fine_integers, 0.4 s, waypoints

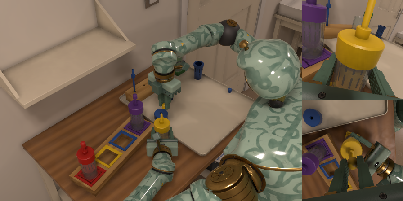R 462 -1 226, 0 0 -100, -99 13 0, 17. L 475 0 84, 60 -79 -13, -80 -60 0, 54. Base. Camera -66 707 1017, 48 -58 -66, -79 -61 -4
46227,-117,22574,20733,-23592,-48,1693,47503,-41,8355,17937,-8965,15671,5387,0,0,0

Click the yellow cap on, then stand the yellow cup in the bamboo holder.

47126,814,22036,20764,-23637,-21,34,47509,-34,8310,17940,-8949,15654,4392,5,7,1
